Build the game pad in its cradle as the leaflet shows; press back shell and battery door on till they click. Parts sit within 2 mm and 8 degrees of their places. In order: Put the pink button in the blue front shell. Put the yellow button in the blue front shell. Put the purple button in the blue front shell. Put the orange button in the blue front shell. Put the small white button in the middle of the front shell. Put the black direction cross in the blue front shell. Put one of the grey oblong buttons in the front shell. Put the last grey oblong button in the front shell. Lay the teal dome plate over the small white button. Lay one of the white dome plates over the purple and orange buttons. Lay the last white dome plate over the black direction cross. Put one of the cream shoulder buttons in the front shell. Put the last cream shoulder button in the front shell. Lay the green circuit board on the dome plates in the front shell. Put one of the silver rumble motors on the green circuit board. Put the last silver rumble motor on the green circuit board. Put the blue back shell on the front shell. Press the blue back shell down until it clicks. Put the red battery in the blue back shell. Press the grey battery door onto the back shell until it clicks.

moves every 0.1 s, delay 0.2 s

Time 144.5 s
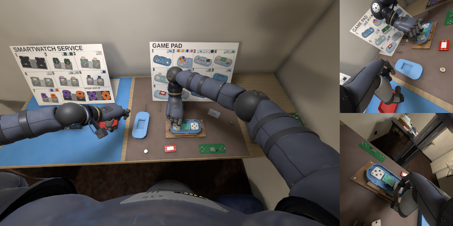C558 R509652334500600500502500400003t518533607i518557609m506545563r490542556l478542551e559584307 L446637321500600500439500421022t516479606i517427608m506456574r490459566l478461559e365564262 E504558

R502506500500504500500
R501507500500504500500
R500506500
hold
R500505500
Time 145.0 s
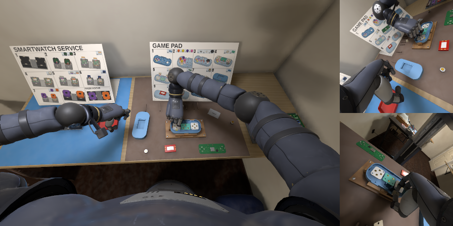C558 R509654334500600500497500400003t518533607i518557608m506545563r490542556l478542551e559585307 L446637321500600500439500421022t516479606i517427608m506456574r490459566l478461559e365564262 E504558

hold
hold
R500500499
R501497499500499500500
R501498500500497500500
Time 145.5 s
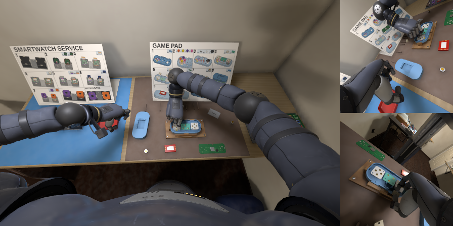C558 R509654334500600500497500400004t518533607i518558608m506545563r490542556l478542551e559585307 L446637321500600500439500421022t516479606i517427608m506456574r490459566l478461559e365564262 E504558

R501501500500496500500t499503498i501496498m500500501r500501500l500499500
R500503500m500500502r500500501l501499501
R500504500500499500500r500500502
R500503500
hold
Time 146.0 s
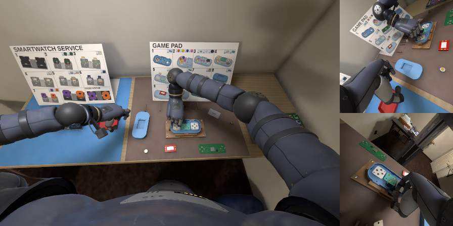C558 R509654334500600500501500400003t518533607i519557609m506545564r490542557l478541552e559585307 L446637321500600500439500421022t516479606i517427608m506456574r490459566l478461559e365564262 E504558

Rt500504497i501495497l500500501
hold
Rt500503498i501496498r500500499l500500499
Rt500501499i500498499r500500499l500500499
Rt500499500i500501500r500500499
Rt500497500i500502500r500500501
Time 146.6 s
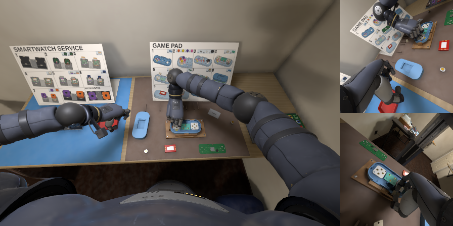C558 R509655334500600500501500400003t518533607i519558608m506545565r490542558l478541553e558585307 L446637321500600500439500421022t516479606i517427608m506456574r490459566l478461559e365564262 E504558

Ri500503500r500500501
Rt500499500
Rt500501500
Ri499502501
hold
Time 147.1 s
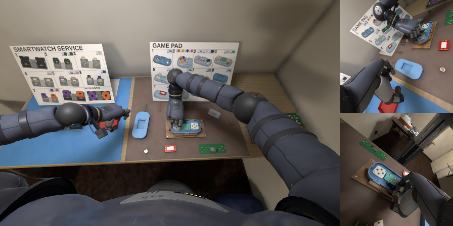C558 R509655334500600500501500400007t518530607i519559607m506545565r490542558l478541552e558585307 L446637321500600500439500421022t516479606i517427608m506456574r490459566l478461559e365564262 E504558

Ri499502502
Ri499502502
Ri500503502
R500499499 L502500501t501496500i501504500
R501487499 L512502504500495500500t501495500i501505500
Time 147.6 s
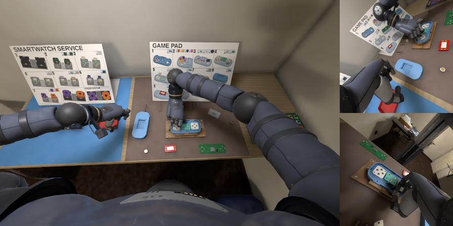C558 R509655334500600500501500400006t518531607i518560608m506545565r490542558l478541552e558585307 L446637321500600500439500421022t516479606i517427608m506456574r490459566l478461559e365564262 E504558

R504476499500502500500 L524505508500489500500i501505500e513524522
R513476499500513500500i500502500m500499503r500500502l501499502 L537507512500483501500i500504500e523537534
R523484498500525500500i500500499m500499505l501498503 L545508515500479501500
R531491497500533501500t500501500m500500506l500498505 L549508517501478500500t500499500
R535495496500537501500m500500506r500498504l500499504e559504480 L549508516501477500500t500501500
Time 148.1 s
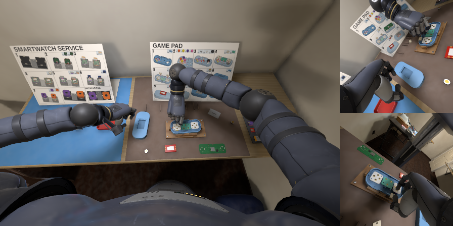C558 R512647334500600501494501400007t518531607i518563609m506545565r490542558l478541552e566584308 L456639324500600499452500412015t517474606i518433608m506456574r490459566l478461559e372574271 E504558

R536497495499538500500r500498504l500500503e558502475 L549509515500477501500t500499500i501503499m500500499r500500499l500500499
R535497495499538500500i500499499m500499503r500499504l500500503e555502470 L548509516500477501500t500498500i500501500m500500501r500501500l501500500
R535497495500538501500e553501465 L546509517501477500500t500498500i500502500m500500501
R535497496500538501500t500500499r500500502 L544510518501477500500i499499500l500500501
R536497495500538500500 L535514525500485501500i500499500e551513516
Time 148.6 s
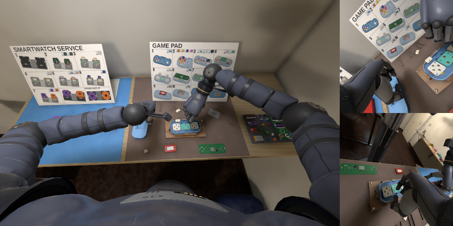C558 R529644332501600500433501426006t518532607i518562608m506544573r490540564l478539558e595585296 L481644333500600499492499400012t517473606i518435607m506456573r490460566l479461559e400599289 E504558

R536497495500539500500 L525517533500494501500e536502514
R534497495500539500500 L526516534501498500500e534499513
R534497495500538500500 L533513528
R535497496500538501500 L529513519
R536498495500538501500 L519514511
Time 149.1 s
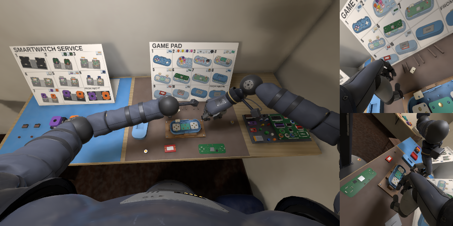C558 R549643329501600500400501490005t518532606i518562608m506543574r490540566l478539559e620582274 L500651348500600500516500401012t517472606i518434608m506456574r490460566l478461560e426605298 E504558

R535497495500538500500 L508510505
R532497495500536500500
R526497496500530500500
R519498497500523500500
R511499499500513500500
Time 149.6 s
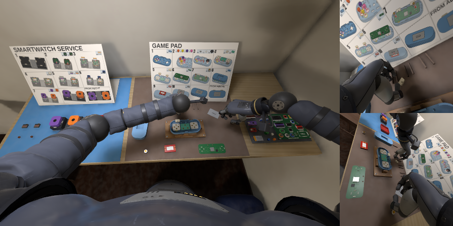C558 R568641327500600500418500558005t518532606i518562608m506543574r490540566l478539559e633572253 L509656353500600500516500401012t517472606i518434608m506456574r490460566l478461560e436606300 E504558

hold
hold
hold
L501508500500502500500
L504515501500503500500
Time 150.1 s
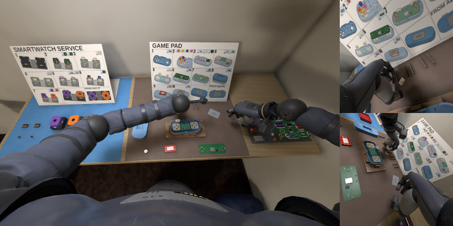C558 R573640326500600500433500574005t518532606i518562608m506543574r490540566l478539559e635569247 L509656353500600500516500401012t517472606i518434608m506456574r490460566l478461560e436606300 E504558

L504515501
L502511500500501500500
hold
L499502500
hold
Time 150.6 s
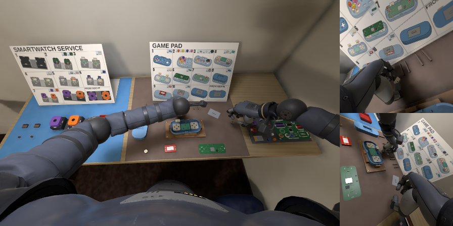C558 R573640326500600500432500574005t518532606i518562608m506543574r490540566l478539559e635569248 L510662354500600500513500401012t517472606i518434608m506456574r490460566l478461560e438607298 E504558

hold
Lt500496500i500504500
Lt500495500i500505500
hold
Li501505500
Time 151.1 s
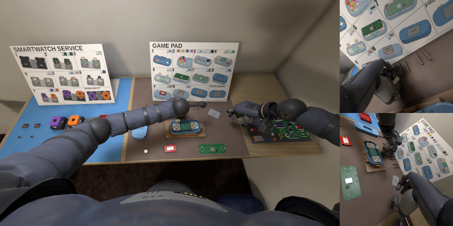C558 R573640326500600500432500574005t518532606i518562608m506543574r490540566l478539559e635569248 L510663354500600500513500401009t517470606i518436608m506456574r490460566l478461560e438607298 E504558

Li501505500
Lt500499500i500505500
Li500501500
Lt500500499i500502498m500500499l501500499
Lt501497498i501504497m500500497r500500497l501500497
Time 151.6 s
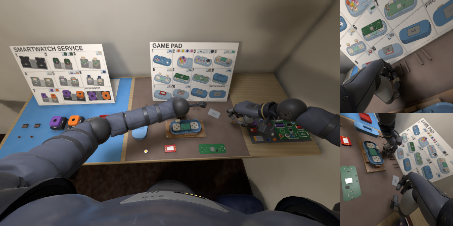C558 R573640326500600500432500574005t518532606i518562608m506543574r490540566l478539559e635569248 L510663354500600500513500401003t517467606i518442608m506456574r490460566l478461560e438607298 E504558

Lt501498498i501503498
Lt501496499i501504499m500500497r500500497
Lt500496498m500500497r500500497l500500498
Li500505498m500500497r500500497l500500498
Lm500500497r500500497l501499498
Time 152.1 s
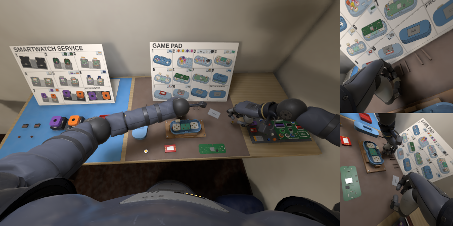C558 R573640326500600500432500574005t518532606i518562608m506543574r490540566l478539559e635569248 L510663354500600500513500401003t518467606i519442608m506456571r490460563l479461557e438607298 E504558

Lm500500497r500500497l501499498
L499498500
L497490499m500500497r500499497l500500498
L493481497500502500500e487493505
L484483493500514500500m500500497l500500498
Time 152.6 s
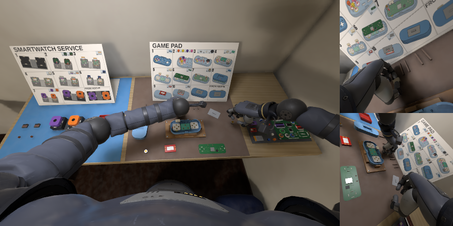C558 R573640326500600500432500574005t518532606i518562608m506543574r490540566l478539559e635569248 L510662354500600500513500401003t517467606i518442608m506456566r491460559l479460554e437607298 E504558

L475491490500526500500
L471498488500532500500m500499498r499499499l500499499
L473503488499531500500
L481511491499519499500
L489517495r500498499l500499499e486498494
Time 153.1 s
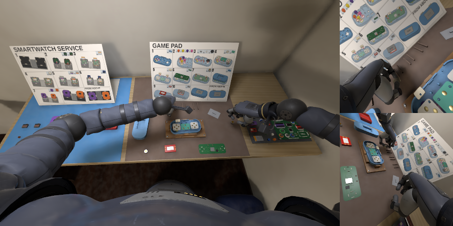C558 R573640326500600500432500574005t518532606i518562608m506543574r490540566l478539559e635569248 L499657349499600501475500403003t517467606i518442608m506456563r490459557l479459552e419602298 E504558

L496515498
L499507500500500500500
L500503500
L499502500
hold
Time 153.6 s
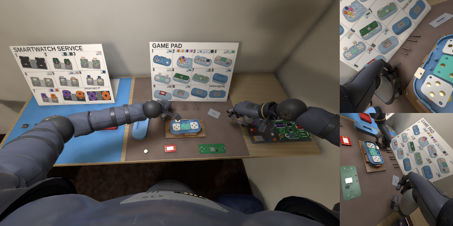C558 R573640326500600500432500574005t518532606i518562608m506543574r490540566l478539559e635569248 L495662347500600500464500407003t517467606i518442608m506455562r490457556l478458551e410601296 E504558

hold
Lt500497498i501504498
Lt500499499i500501499
Lt500501500i500499500
Lt500503500i500498500
Lt500505501i499496500
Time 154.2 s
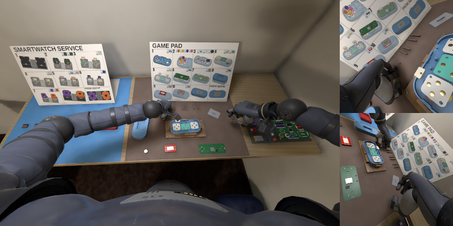C558 R573640326500600500432500574005t518532606i518562608m506543574r490540566l478539559e635569248 L495663347500600500464500407003t518467606i518442608m506455562r490457556l478458551e411601296 E504558

Lt500505501i499495500
Lt500503500i499495500m500501505r500502504l500502504
Lm500501506r500501503l500501503
Lm500499507r500502507l501502506
Li500499500m500500506r500501504l500501503
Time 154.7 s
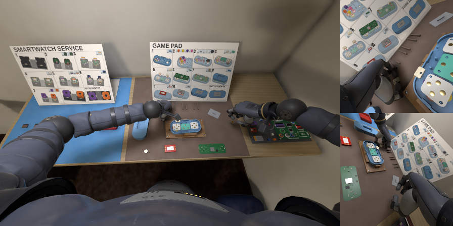C558 R573640326500600500432500574005t518532606i518562608m506543574r490540566l478539559e635569248 L494663347500600500464500407011t517472607i518436608m506456565r490458558l478459552e411601295 E504558

Lm500500505
Lm500501504r500500502l500500502
Lm500500502r500500502
L500498500
L500489500r500500502l501500502
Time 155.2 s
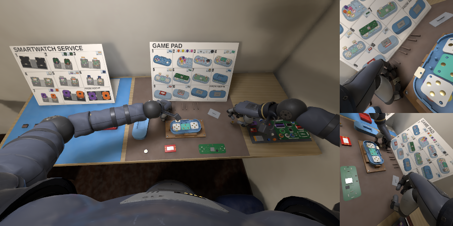C558 R573640326500600500432500574005t518532606i518562608m506543574r490540566l478539559e635569248 L495663347500600500464500407012t518472606i517434608m506456573r490460563l478461557e411601295 E504558

L500477500r500500502
L499466500500498500500
L499463500500495500500
L498483500500490500500
L497508500500486500500e509508499
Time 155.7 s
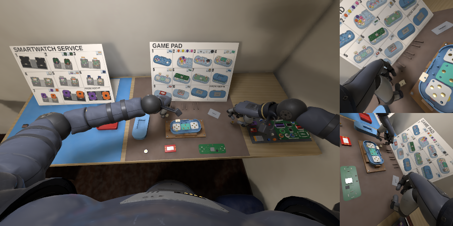C558 R573640326500600500432500574005t518532606i518562608m506543574r490540566l478539559e635569248 L494652347500600500467500406012t518472606i517434608m506456574r490460566l479461559e409598297 E504558

L498522499500489501500e508510496
L499521500
L500513500
L500505499
hold
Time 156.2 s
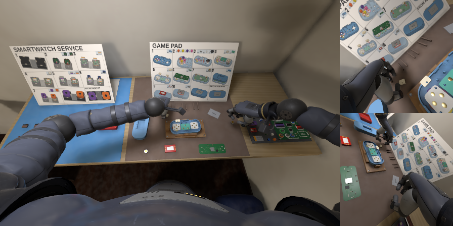C558 R573640326500600500432500574005t518532606i518562608m506543574r490540566l478539559e635569248 L493656347500600500482500402012t518472606i517434608m506456574r490460566l479461560e412601296 E504558

hold
L501507500500510500500t500497500i500503500
L502514500500519500500t500497499i500503499r500500499
L501514500500514499500t500497500i500502500r499500500
L500511500500505499500t500499499i500502499
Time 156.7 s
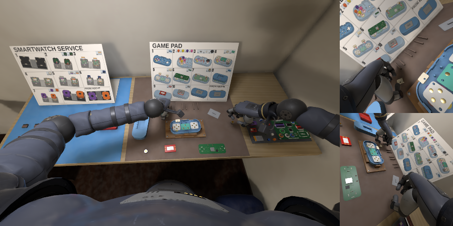C558 R573640326500600500432500574005t518532606i518562608m506543574r490540566l478539559e635569248 L494659347499600500472500404010t518471606i517435608m506456574r490460566l479461560e411601296 E504558

Lt500500501i500501500r500500501
Lt500500499i500502499r501500500
L500500500t500501500i500500501
Lt500500501
Lt500500501r499500500
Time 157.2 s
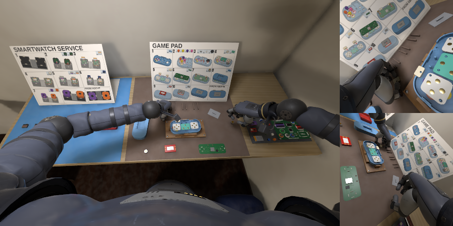C558 R573640326500600500432500574005t518532606i518562608m506543574r490540566l478539559e635569248 L494663347500600500464500407007t518469606i518438607m506456574r490460566l479461560e410601295 E504558

hold
Lt500495500i501506500
hold
Li501506500
Lt500501499i500501499
Lt500499498i500503498r500500499l500500499
Lt500498498i500504497m500500497r500500497l500500497
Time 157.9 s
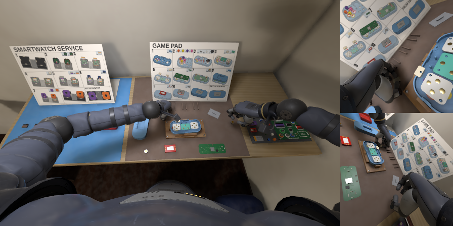C558 R573640326500600500432500574005t518532606i518562608m506543574r490540566l478539559e635569248 L494663347500600500464500407003t517466607i519441609m506456574r490460566l479461560e410601295 E504558

hold
Lt501496498i501505498m500500497r500500497
Lm500500497r500500497l501499498
Lm500500497l501499498
Lm500500497r500500497l501499498
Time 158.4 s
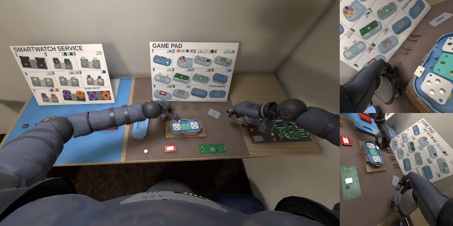C558 R573640326500600500432500574005t518532606i518562608m506543574r490540566l478539559e635569248 L494663347500600500464500407003t517467606i518442608m506456571r490460563l479460557e410601295 E504558

L500493500m500500497r500499497l500500498
L500479500
L507469498500498500500t500496498m500500497r500499497l500500498e502491510
L520466493500493500500e516496513
L535474487499487500500e535506512
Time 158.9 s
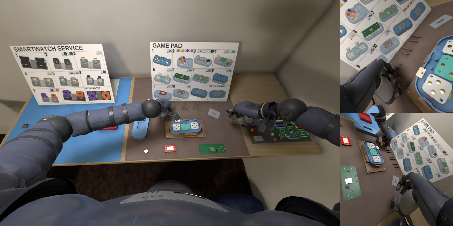C558 R573640326500600500432500574005t518532606i518562608m506543574r490540566l478539559e635569248 L494659347500600500464500407003t518467606i518442608m506456566r490459559l479460554e409599296 E504558

L545487483499483501500m500499498r500499499l500499498e551515508
L550497481500481501500e561518504
L551501481500480500500e565517499
L542505484500483500500r500498499e556512496
L527511489500490500500
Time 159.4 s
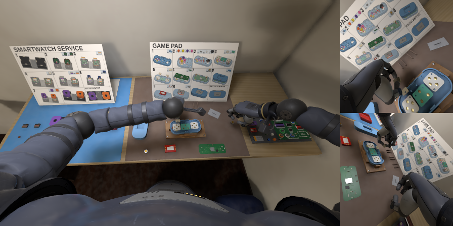C558 R573640326500600500432500574005t518532606i518562608m506543574r490540566l478539559e635569248 L513648340500600500488500401003t518467606i518442608m506455563r490458556l478459551e429603301 E504558

L513512495501496500500
L504507498
L500502500500500500500
hold
hold
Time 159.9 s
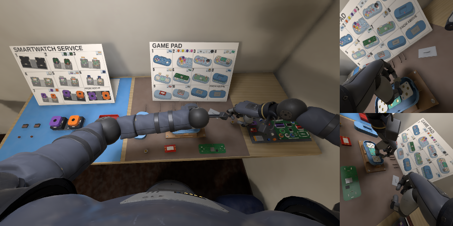C558 R573640326500600500432500574005t518532606i518562608m506543574r490540566l478539559e635569248 L526652335500600500505500400003t518467606i518442608m506455563r490457556l478458551e446608299 E504558

L499503501500496500500
L497506501500493500500
L498507501500495500500
L499506501
hold
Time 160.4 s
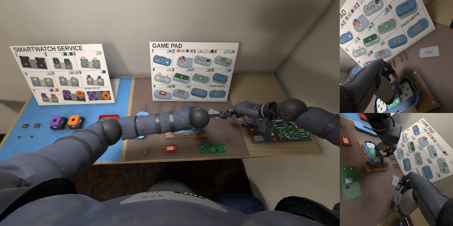C558 R573640326500600500432500574005t518532606i518562608m506543574r490540566l478539559e635569248 L525654336500600500510500401003t518467606i518442608m506455563r490457556l478458551e447608298 E504558

hold
hold
Lt500498499i500503499
Lt499500500i500501500
Lt500502500i500498500
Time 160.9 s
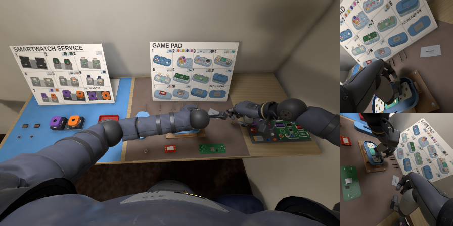C558 R573640326500600500432500574005t518532606i518562608m506543574r490540566l478539559e635569248 L525655336500600500512500401003t518467606i518442608m506455563r490457556l478458551e448609297 E504558

Lt500503501i500497500
Lt500502500
Lt500499500i500497500m500501505r500502504l500501504
Lt500499499i500499499m500501506l500501503
Lm500500506r500502507l501502506
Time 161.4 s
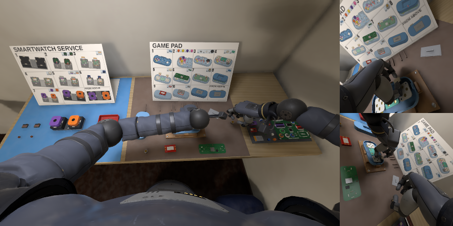C558 R573640326500600500432500574005t518532606i518562608m506543574r490540566l478539559e635569248 L525655336500600500512500401007t518469607i518439609m506455563r490457556l478458551e448609297 E504558

Lm500500506r500501504l501501503
Lm500500505r500500504
Lm500501504r500500502l500500502
R495501495500495500500t500497500i499503500 L500493499m500500502r500500502
R486503486500486500500 L498480499r500500502
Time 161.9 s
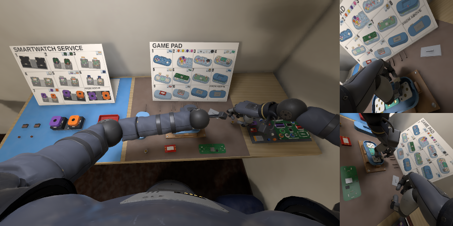C558 R573640326500600500432500574005t518532606i518562608m506543574r490540566l478539559e635569248 L525655336500600500512500401006t518468606i518438608m506456572r490459563l479460556e448609297 E504558

R476505477500477500500 L487474497500504500500l500500502
R469507469500470500500 L469478493500511500500r500501501e460492507
R464508465500465500500 L455486490500516500500
R462508464500464500500e493511515 L449492489500518500500
R466512467499467500500 L447495488499519500500
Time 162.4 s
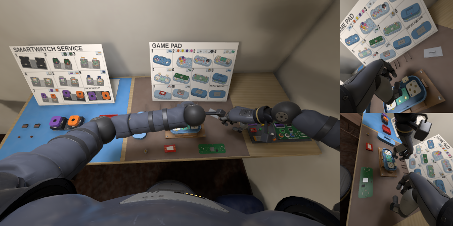C558 R564643317500600500413500549009t518529606i518565608m506543574r490540566l478539559e633570249 L519646334500600500504500400006t518468606i518438608m506456574r490459566l478461559e439607299 E504558

R474519475499474500500 L448496488499519500500
R484525483500483500500 L449495488500518500500e433474482
R494526492500492500500 L449495488500518500500
R499521498 L448495488499519500500
L448496488499519500500
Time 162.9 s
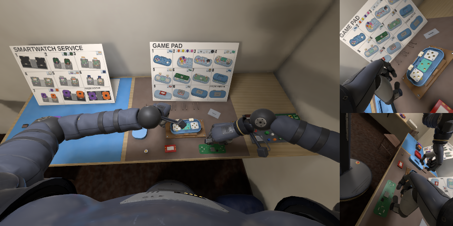C558 R549651302500600500400500498009t518529606i518565608m506543574r490540566l478539559e630579256 L491643328500600501470501405006t518468606i518438608m506456574r490460566l478461560e403598293 E504558

R500502500 L454496490500516500500
L464497492500513500500
L477498495499508500500
L490500498499503500500
hold
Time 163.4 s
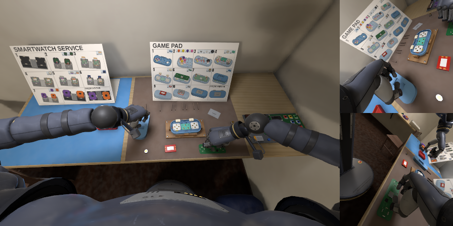C558 R549657301500600500400500496009t518529606i518565608m506543574r490540566l478539559e628581257 L466640322500600501441501419006t518468606i518438608m506456574r490460566l478461560e376579277 E504558

hold
hold
R500507498
R500514497
R500515498
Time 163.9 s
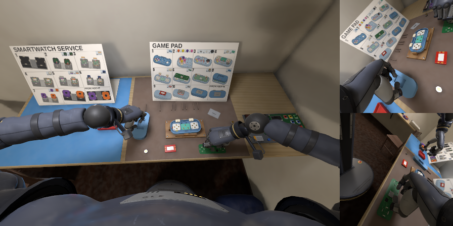C558 R549657301500600500400500496009t518529606i518565608m506543574r490540566l478539559e628581257 L464640321500600500439500421006t518468606i518438608m506456574r490460566l478461560e374576275 E504558

R500511499
R500506499
hold
hold
hold
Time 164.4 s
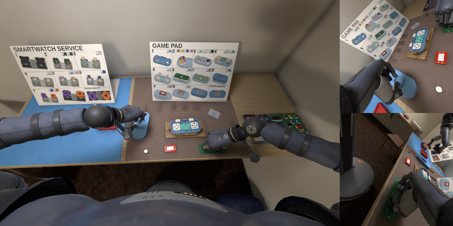C558 R549663300500600500400500496009t518529606i518565608m506543574r490540566l478539559e627584256 L464641321500600500439500421006t518468606i518438608m506456574r490460566l478461560e374576275 E504558

Rt500505500i501495500
hold
Ri501495500
Rt500499500i500499500
Rt500501498i500497498m500500499
Rt500504497i500495497m500500497r500500497l501500497
Rt501506497i501494497
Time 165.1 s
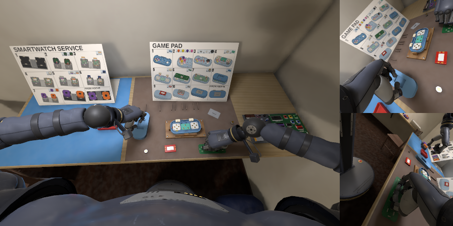C558 R549663301500600500400500496005t518532607i518561608m506543574r490540566l478539559e627584257 L464640321500600500439500421006t518468606i518438608m506456574r490460566l478461560e374576275 E504558

Rm500500497
Rt500507497i501492497m500500497r500500497l501501497
Rm500500497
Rm500500497r500500497
Rm500500497r499500497l500500498
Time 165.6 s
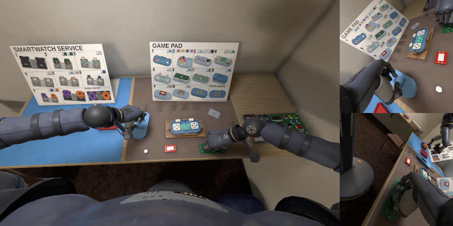C558 R549663301500600500400500496005t518532606i518561608m507543570r491540562l479539556e627584256 L464640321500600500439500421006t518468606i518438608m506456574r490460566l478461560e374576275 E504558

hold
R500492500m500500497r500501497l500500498
R499477501
R492468507
R479467516m500501498r499501499l500501499
